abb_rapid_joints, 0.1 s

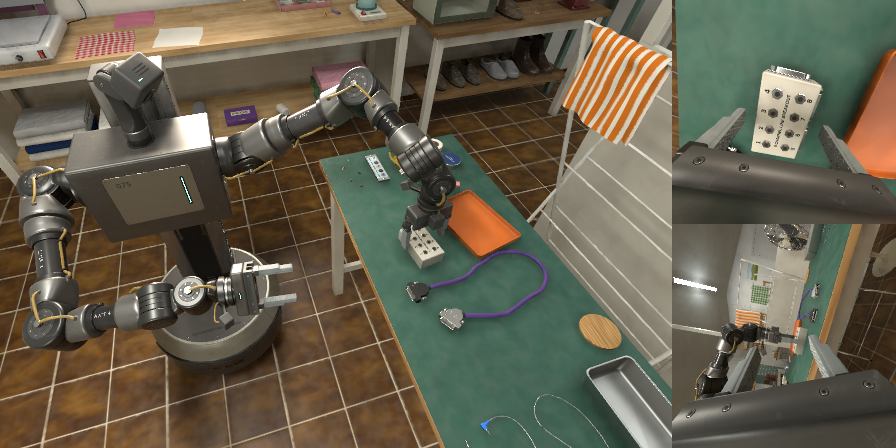R joints 74 -1 -75 90 -13 -8 -41, 510 283 126, 14 99 0, 41 -6 -91, 68. L joints -22 127 0 80 -67 37 104, 421 667 50, 3 0 -100, -13 99 0, 102. Torso joints 483. Camera 1002 245 859, -64 19 -74, 29 96 0
T_ROB_R: MoveAbsJ [74.0,-0.9,-74.6,89.6,-13.2,-8.2,-40.6], vmax, fine, tool0;
T_ROB_R: g_MoveTo 67.7;
T_ROB_L: MoveAbsJ [-22.3,126.8,-0.1,80.3,-66.9,37.2,103.8], vmax, fine, tool0;
T_ROB_L: g_MoveTo 102.0;
Set_torso [483.3];

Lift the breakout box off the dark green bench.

T_ROB_L: MoveAbsJ [-23.1,125.4,0.3,81.3,-65.8,35.4,104.8], vmax, fine, tool0;
